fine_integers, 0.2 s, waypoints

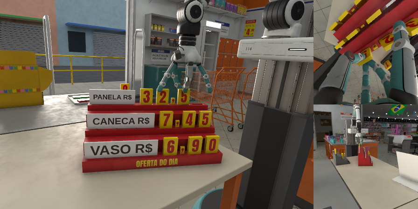R 482 -69 220, -1 1 -100, -32 -95 -1, 12, tips 0 -16 147, 96 -31 142, 7 11 147, -7 11 146, -89 -29 145. Base. Camera 924 474 338, -50 -82 -26, -86 51 6
48234,-6869,22045,-30927,5091,114,1164,0,-1584,14671,9640,-3127,14217,728,1051,14690,-716,1066,14635,-8892,-2896,14539,0,0,0

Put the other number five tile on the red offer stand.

48319,-6939,22901,-30901,5225,97,1791,0,-1933,14570,9606,-3114,14237,915,1351,14605,-911,1366,14554,-8938,-2919,14520,-30,-55,0
